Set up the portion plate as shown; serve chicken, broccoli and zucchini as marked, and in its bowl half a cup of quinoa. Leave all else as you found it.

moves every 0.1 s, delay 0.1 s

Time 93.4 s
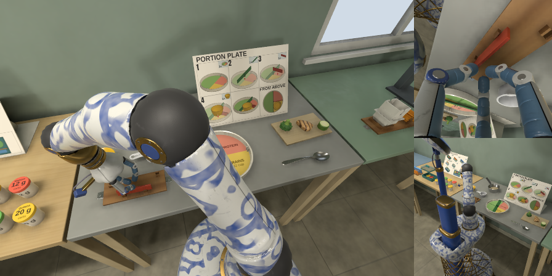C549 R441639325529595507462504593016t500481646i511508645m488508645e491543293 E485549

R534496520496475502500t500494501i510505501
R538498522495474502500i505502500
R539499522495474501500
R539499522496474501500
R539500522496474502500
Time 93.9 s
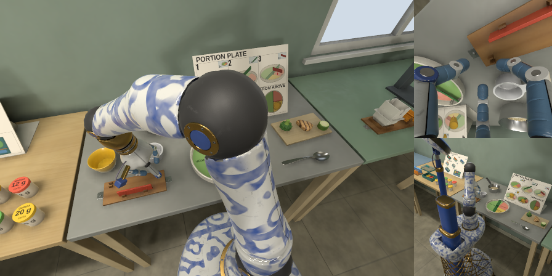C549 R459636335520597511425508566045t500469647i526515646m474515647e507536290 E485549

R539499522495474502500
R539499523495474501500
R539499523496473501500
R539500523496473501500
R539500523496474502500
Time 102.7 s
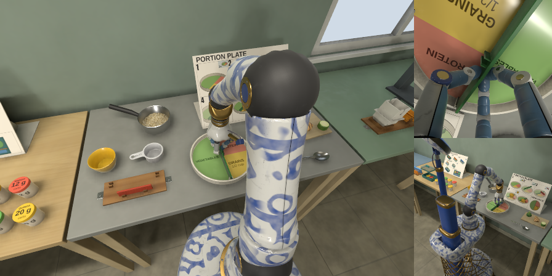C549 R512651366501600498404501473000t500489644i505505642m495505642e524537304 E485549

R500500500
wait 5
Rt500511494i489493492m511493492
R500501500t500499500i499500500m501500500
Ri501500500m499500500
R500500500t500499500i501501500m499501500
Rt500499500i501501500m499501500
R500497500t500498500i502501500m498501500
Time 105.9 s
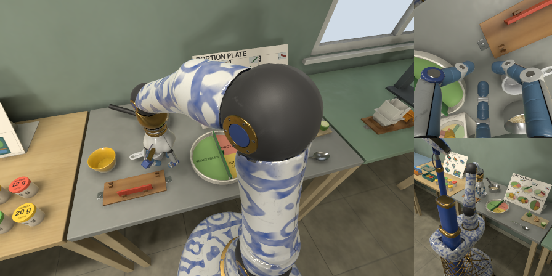C549 R465633339501600499426501568030t500477647i519512646m480512646e516533287 E485549

R467500481500519501500
R467499481500519501500
R468499481500518501500
R470501483500517501500
R476504487500515501500
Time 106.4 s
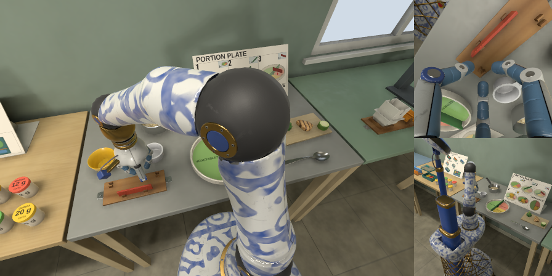C549 R448632328500600500453501588030t500477647i519512646m480512646e509534288 E485549

R484507490500512500500
R491509494500509500500
R496510498500506501500
R499507500500503501500
hold
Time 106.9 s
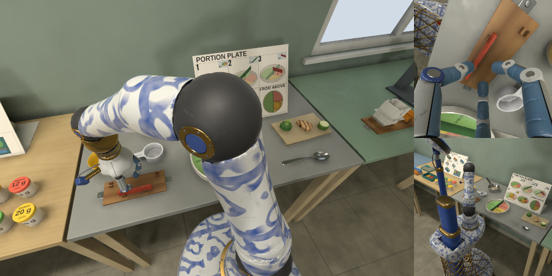C549 R440636324500600500472500596030t500477647i519512646m480512646e504536290 E485549

hold
hold
R502507499500501500500
R503514499
R503519499500501500500
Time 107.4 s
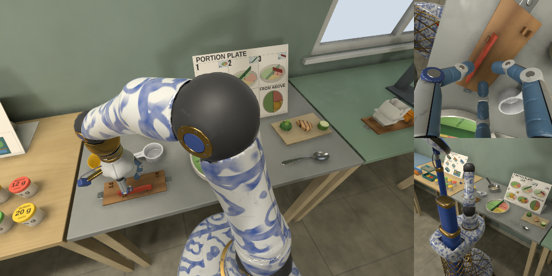C549 R440640324500600500474500597030t500477647i519512646m480512646e503537290 E485549

R503520500
R502518500
R501514500
R500508499
hold
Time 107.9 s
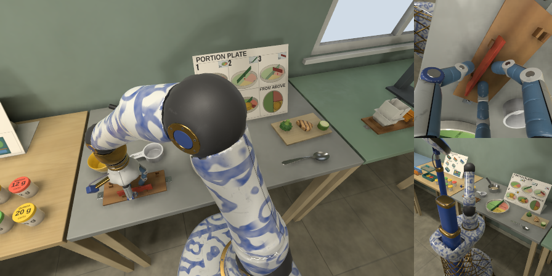C549 R441648323500600500475500597030t500477647i519512646m480512646e501538292 E485549

R501500500
hold
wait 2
Rt500505500i497498500m504498500
hold
Rt500505500m504498500
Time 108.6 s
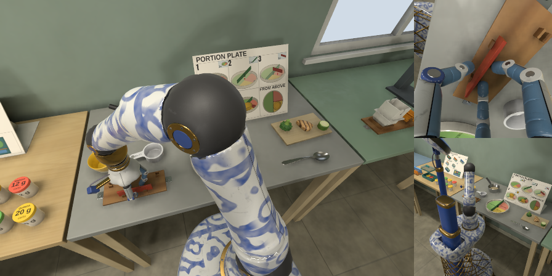C549 R441648323500600500475500597028t500478647i519511646m480512646e500538293 E485549

Rt500505500i497498500m504497500
Rt500505500i497498500m504497500
Rt500505500i497498500m504497500
Rt500505500i497498500m504498500
Rt500505500i497498500m504498500
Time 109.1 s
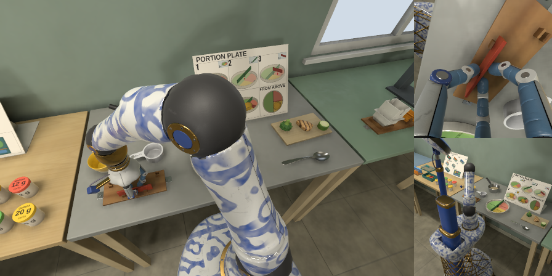C549 R441648323500600500475500597013t500487647i514508646m487507647e500538293 E485549

Rt500501500i497498501m505497500
Rt500499499i496498500m500500499
Rt500499499i495497500m499500499
Ri495497499
Ri497498500
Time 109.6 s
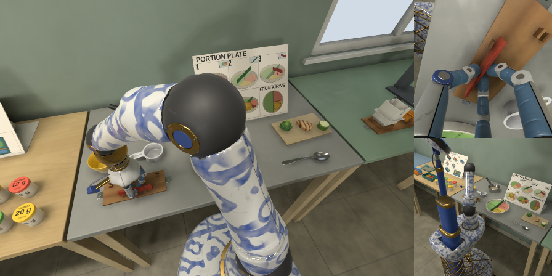C549 R441648323500600500475500597009t500487647i510507647m489507646e501538293 E485549

Rt500508496i491494494m510494495
Rt500516491i482489487m519489488
Rt500521487i477485480m524486482
R500494500i480485483m519487485
R500485500t500519489i479486482m520487484
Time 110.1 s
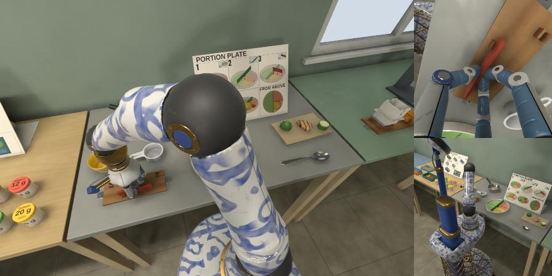C549 R441648323500600500475500597001t500489645i505505645m494505644e500538293 E485549

R502477501
R507472503
R515474507
R524482511
R533490516
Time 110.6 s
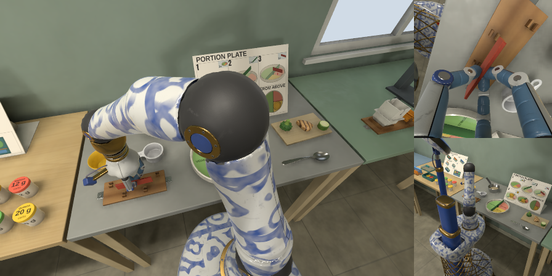C549 R445636326500600500475500597001t500490645i505505645m494505644e509535288 E485549

R542496520
R548499522
R549500523
R549500524
R550500523
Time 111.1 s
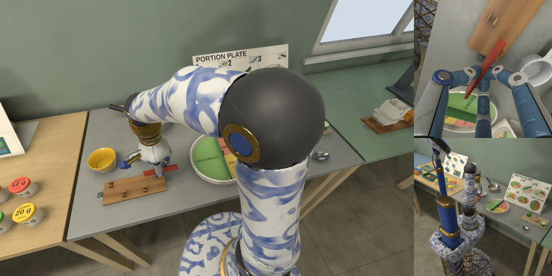C549 R466634335499600500475500597001t500490645i505505645m494505644e517532285 E485549

R550500523
R549500523
R549500523
R550500523500499499500
R550500524
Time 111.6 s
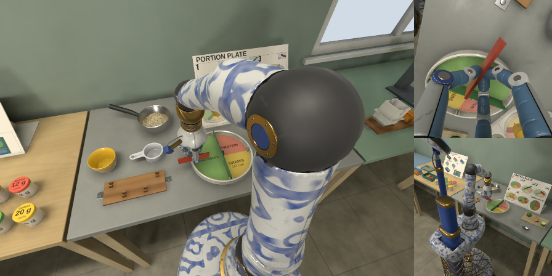C549 R492635348499600500474500597001t500490645i505505645m494505644e523531284 E485549

R550500524
R548500522
R545499521501500498500
R539501519
R533503516
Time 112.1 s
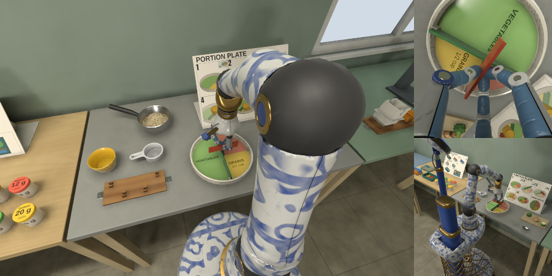C549 R518635360499600499473500596001t500490645i505505645m494505644e526532289 E485549

R524507511
R513511506
R505511502
hold
R500501500
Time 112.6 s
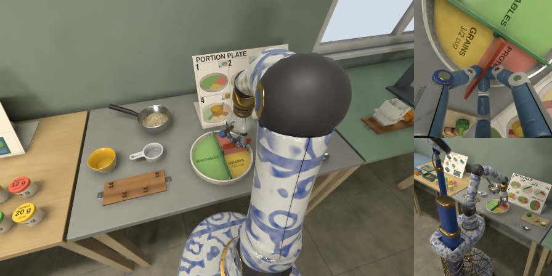C549 R528639365500600500474500596001t500490645i505505645m494505644e527534295 E485549

hold
hold
R500500500
R500502501
R499503501
R499504501
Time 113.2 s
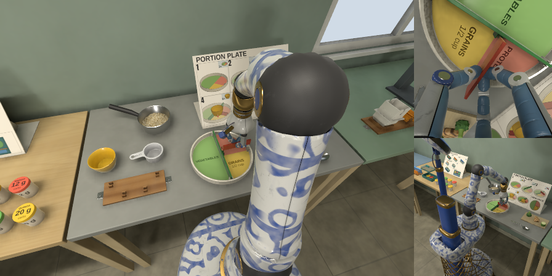C549 R528640365500600500474500596001t500490645i505505645m494505644e527534295 E485549

R499504500
R500505500
R500505500
R500505500
R500505500
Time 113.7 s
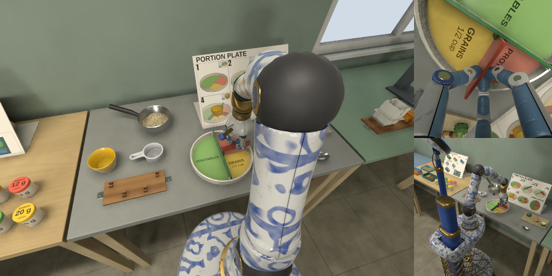C549 R528642365500600500474500596001t500490645i505505645m494505644e527534297 E485549

R500505500
R500505500
R500506500
R500506500
R500505500
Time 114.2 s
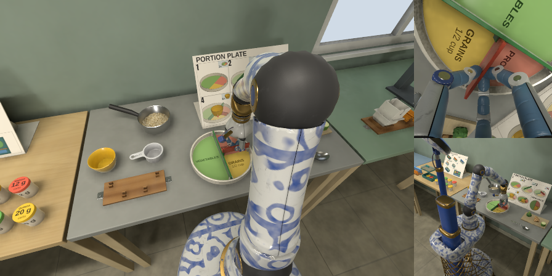C549 R528645365500600500474500596001t500490645i505505645m494505644e526535298 E485549

R500505500
R500505500
R500505500
R500505500
R500506500
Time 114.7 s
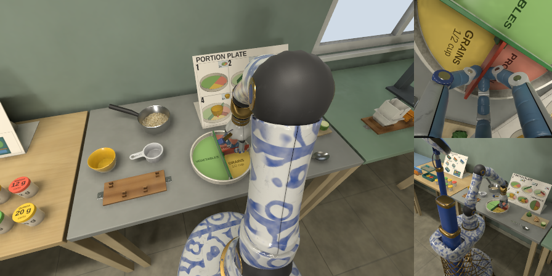C549 R528648365500600500474500596001t500490645i505505645m494505644e526535300 E485549

R500506500
R500504500
R500500500
hold
hold
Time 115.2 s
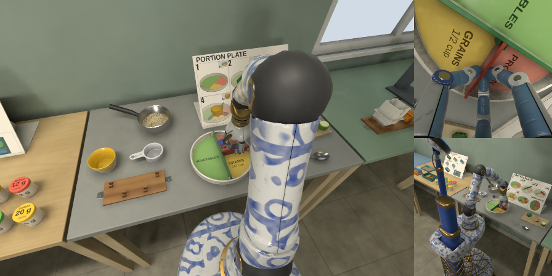C549 R528649365500600500474500596001t500490645i505505645m494505644e526536301 E485549

hold
R500500500
hold
Rt500512494i487491491m512492492
R500501500t500502499i498498499m502498499
Rt500499500i501500500m499500500
Rt500499500i501501500m499501500
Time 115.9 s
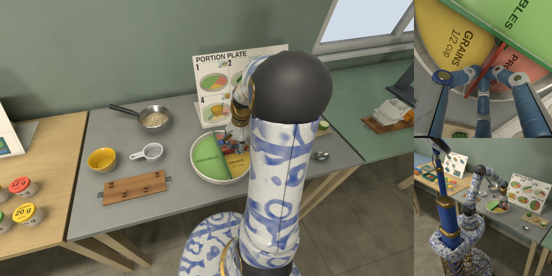C549 R528649365500600500474500596003t500488646i506505645m494505644e526536301 E485549

R500497499t500499499i501501499m499501499
R500487499t500498499i502501499m498501499
R498475500t500492500i509504500m493503501
R494466500500499500500t500485500i515507501m486506502
R487464499t500482501i518509502m482509503
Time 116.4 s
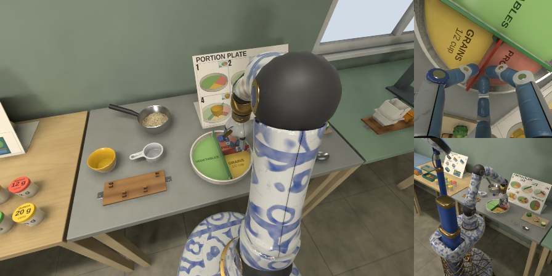C549 R528642365500600500473500596015t500482645i511508645m489508644e526535297 E485549

R476468497499498500500t500482501i519510502m481510502
R465476496t500483501i518510501m481510501
R455486495499498500500t500482500i518509500m482510500
R448494494500498500500t500482500i517509500m483510500
R445498494500498501500t500482500i517509500m483510500
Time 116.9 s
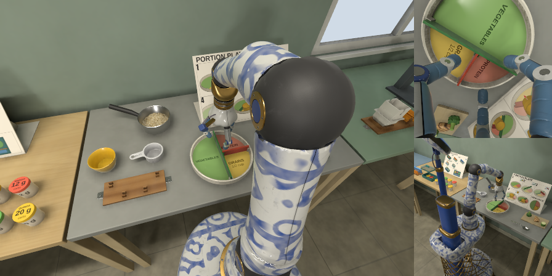C549 R511629363501600500470500595075t500453647i539522647m461522647e525532290 E485549

R444500493500498501500t500484500i515509500m485509500
R444500493500497501500t500491500
R444500493t500496500
R445500494500498501500
R445500494500498501500
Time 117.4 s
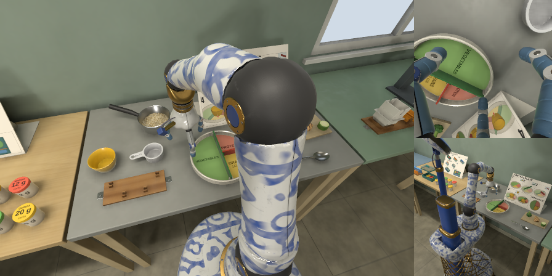C549 R481629359501600500467500594113t500436647i556532647m444532647e518534293 E485549

R444500493500498501500
R444500493500498501500
R444500493500497501500
R445500494500497501500
R445500494
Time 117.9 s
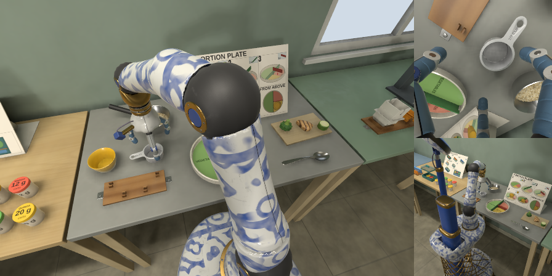C549 R451629356501600499463501593113t500435647i556532647m444533647e506539299 E485549

R445500494501498501500
R444500493501497501500
R445500493
R448500494500498501500
R454500494500498501500
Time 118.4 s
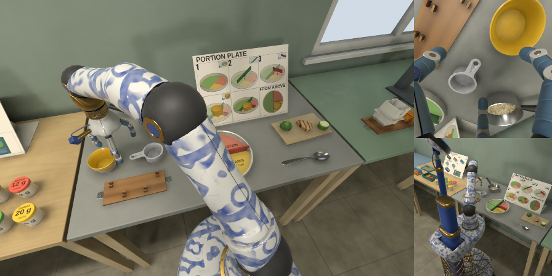C549 R422629352501600499460501591113t500435647i556532647m444533647e489549305 E485549

R461502495500498501500
R470506496
R482511498501499501500
R492512499
R499507501
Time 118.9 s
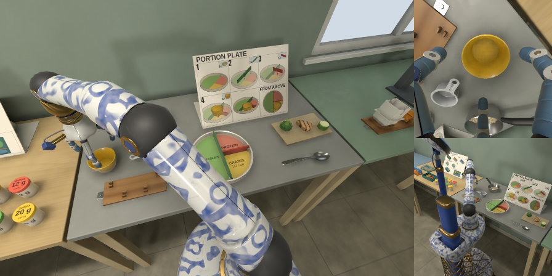C549 R406632350500600500457501590113t500435647i556532647m444533647e476562308 E485549

hold
hold
hold
R499507501
R499515502500499500500
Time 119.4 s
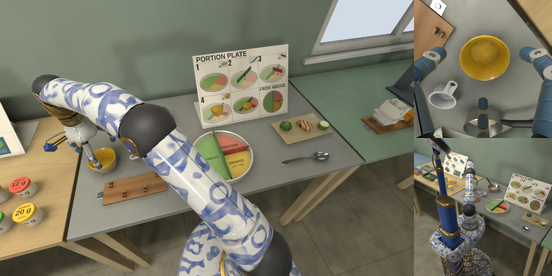C549 R406634350500600500457500590113t500435647i556532647m444533647e476562308 E485549

R499521502
R500521502
R500519501
R500515500
R500508500
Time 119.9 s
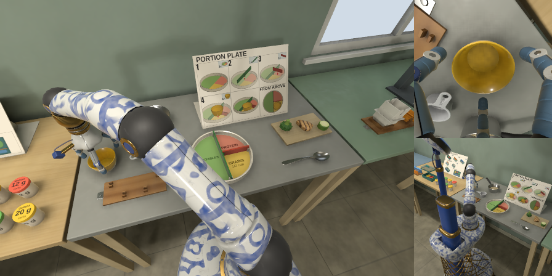C549 R406644351500600500456500590113t500435647i556532647m444533647e474565310 E485549

hold
R500500500
hold
Rt500504500i498499500m502499500
Rt500506500i496498500m504498500
hold
Ri496498500m504498500
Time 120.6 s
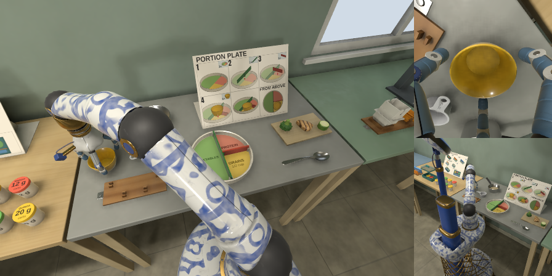C549 R406646351500600500456500590107t500440647i554531647m446531647e474565310 E485549

Ri496497500m504498500
Rt500501500i496497500m504498500
Rt500502500i496497500m504497500
Rt500503500i496498500m504497500
Rt500503500i496498500m504497500
Rt500503500i496498500m504498500
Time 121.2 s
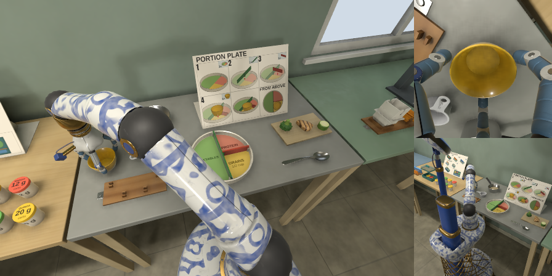C549 R406645351500600500456500590095t500443647i547527647m452528647e474565310 E485549

Rt500503500i499500500m504498500
Rt500503500i501500500m500501500
Rt500503500m500501500
Rt500504500
Rt500501500i497499500m502498500
Rt500504500i491495500m508494500
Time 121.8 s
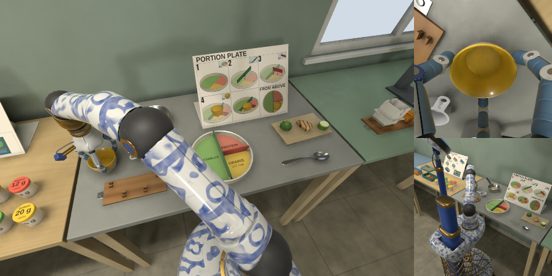C549 R406646351500600500456500590091t500448647i547527647m454527647e474565310 E485549

Rt500509499i485492498m514491498
Rt500511499i485491498m516491498
R501498500i486492498m515493498
R501489500m515493498
R503479500500499500500
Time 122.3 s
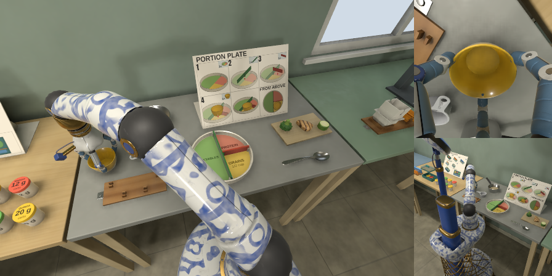C549 R406645351500600500456500590086t500449647i545525647m456525647e474565310 E485549

R508471500500497500500
R516468500500496500500
R527473500500495500500
R537481500500494500500
R547490500499493499500
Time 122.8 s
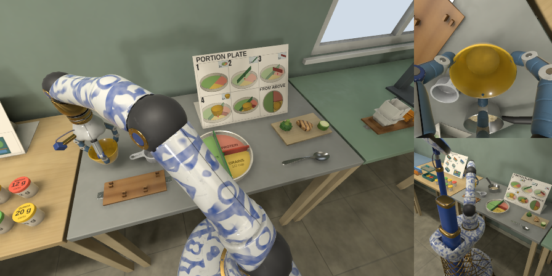C549 R414631351499600500450499587086t500449647i545525647m456525647e481557308 E485549

R553496500499493499500
R556499501500493499500
R557499501500493499500
R556499500499493499500
R556499500499494499500
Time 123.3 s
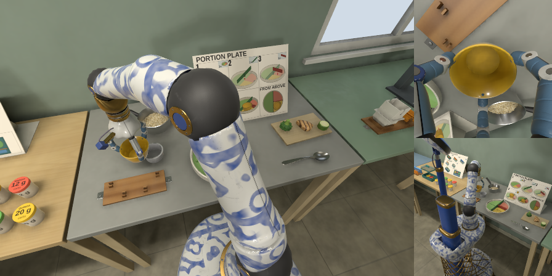C549 R442630351499600500439499580086t500449647i545525647m456525647e500542302 E485549

R555499501500494499500
R556500500500493499500
R556500500499493499500
R556499501499493499500
R555499501499493499500
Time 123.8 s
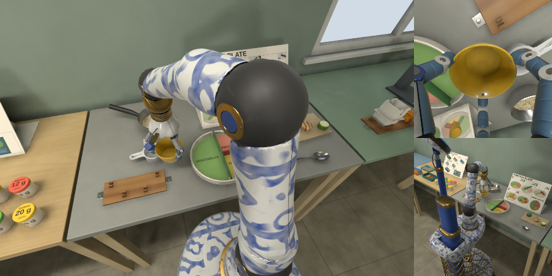C549 R472630351499600500430499571086t500449647i545525647m456525647e516534292 E485549

R555500500500493499500
R556500501500493499500
R556499501500493499500
R555499501500494499500
R554499500500494498500
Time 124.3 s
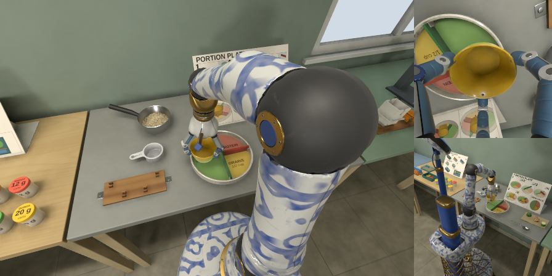C549 R501630352499600500421499562086t500449647i545525647m456525647e525531283 E485549

R552499500499494498500
R549500501499494499500
R542502501500494499500
R533504501500495499500
R520509500500496499500
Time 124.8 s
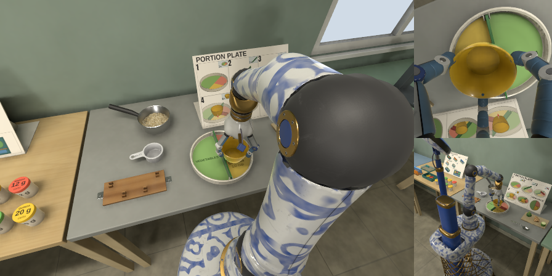C549 R526630352499600500415499552086t500449647i545525647m456525647e529530279 E485549

R510512500500497499500
R503508500
R501503500
hold
hold
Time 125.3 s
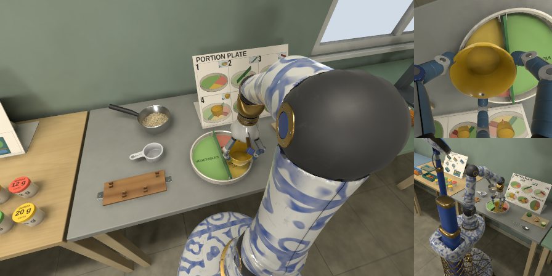C549 R530634352500600500413500549086t500449647i545525647m456525647e530531281 E485549

R499505501
R499512501
R499516501
R500517500
R500515500
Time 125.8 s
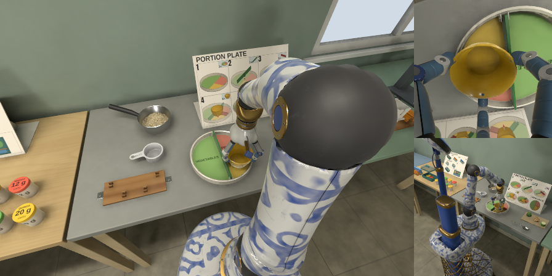C549 R530639352500600500413500549086t500449647i545525647m456525647e529531284 E485549

R500511500
R500505500
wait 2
R500501500t500507499i489494499m511495499
Rt500503500i496498500m504498500
Rt500499500i501500500m499500500
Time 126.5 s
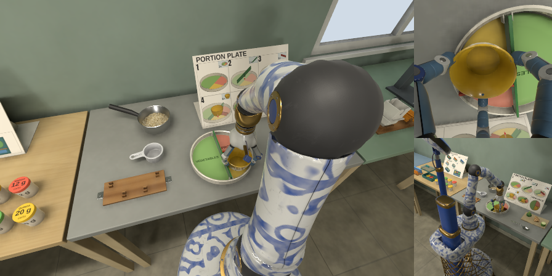C549 R530644352500600500413500549087t500449646i545525647m455525647e529532287 E485549

R500500500t500499500i501501500m499501500
R500499500t500498500i502501500m499501500
R500497500t500498500i502501500m498501500
R500490500t500494500i504503500m495503500
R501482500t500493500i506504500m493504500
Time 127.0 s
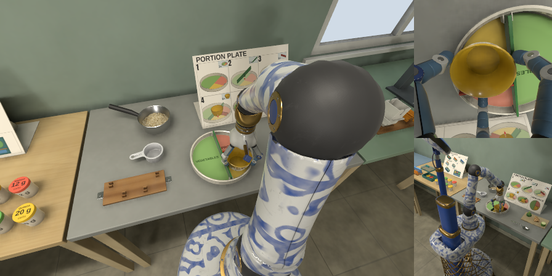C549 R530643352500600500413500550093t500446647i548527647m453527647e529531287 E485549

R504476502m495503500
R508475505
R516482510500501500500i501501500
R525490515
R533496520500501500500
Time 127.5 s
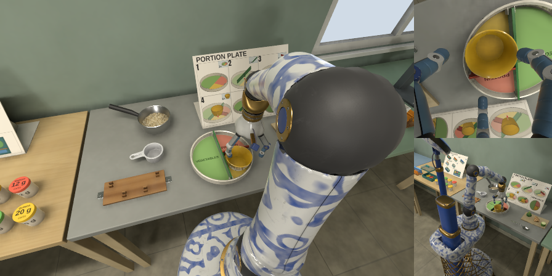C549 R535632355500600500413500550105t500439647i553530647m447530647e530531283 E485549

R540499523
R544500525500501499500
R546500527500502499500
R546500527
R546500527
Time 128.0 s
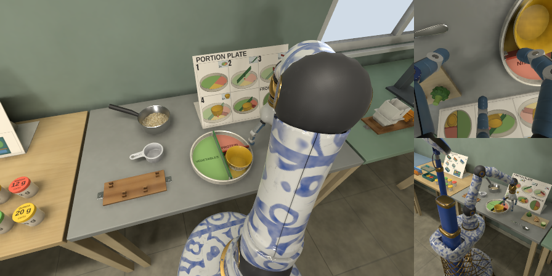C549 R557632368499600499415500552106t500439647i553530647m447530647e533534296 E485549

R546500527501501499500
R546500527501502499500
R546500528
R546500528500502499500
R546500528
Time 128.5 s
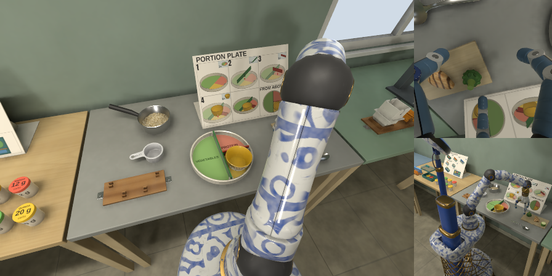C549 R581632383499600499416500554106t500439647i553530647m447530647e542543313 E485549

R545500527501501499500
R543500526
R539500524501501499500
R532502521
R525505516501501500500
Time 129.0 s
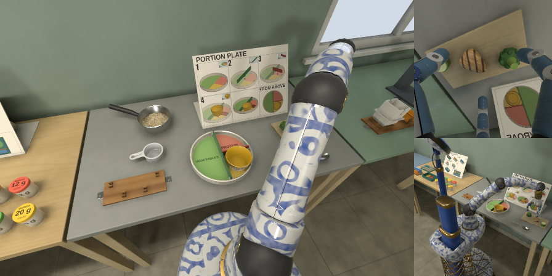C549 R603632396500600499417500555106t500439647i553530647m447530647e556559328 E485549

R516510510501501500500
R508513505
R502508502
hold
R500500500
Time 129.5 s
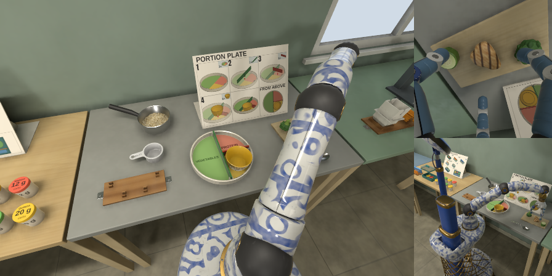C549 R609636400500600500417500556106t500439647i553530647m447530647e563569333 E485549

hold
Rt500504500i498499500m502499500
R500503500t500509500i493496500m507496500
R500506500t500512500i490494500m510494500
R500508500i490494500m510494500
R500507500500501499500t500505500i490494500m510494500
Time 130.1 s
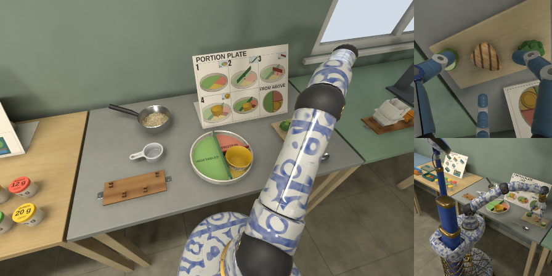C549 R609638400500600500417500556088t500449647i546526647m455526647e562569333 E485549

R500507499t500503500i491495500m505498500
R500507499t500504500i496498500m505498500
R500507500t500504500i497498500m504498500
R499508500t500505500i498499500
R499511500t500501500
